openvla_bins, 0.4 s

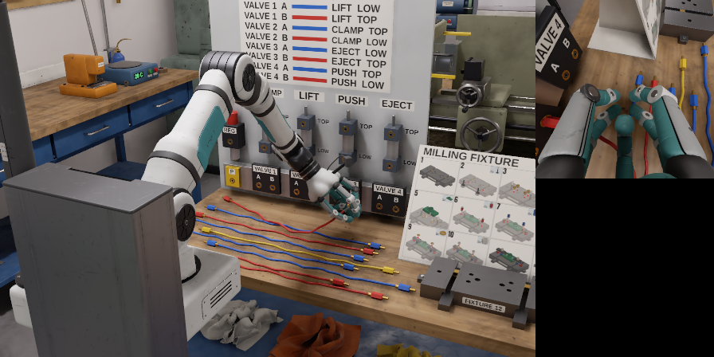R 223 98 1667, 67 74 7, -72 68 -16, 24, tips 0 -25 147, 23 -7 147, 9 12 146, 12 -17 93, -13 -4 147. Base. Camera 799, -3 -93 -38

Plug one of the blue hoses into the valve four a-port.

130 144 126 125 191 132 39 128 128 128 128 128 128 128 128 128 128 128 128 128 128 128 128 128 128
